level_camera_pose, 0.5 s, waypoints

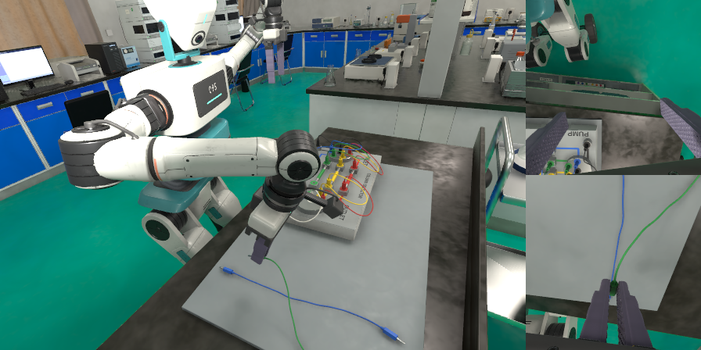R -43 442 409, -30 94 16, -48 0 -88, 11. L 33 252 1144, 0 100 0, 31 0 95, 128. Base. Camera 558, -4 52 85, 100 8 0
R489610352470594516452500412011 L508563536500600500531500595128 B500500500

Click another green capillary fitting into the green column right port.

R518594369513599493452500412000
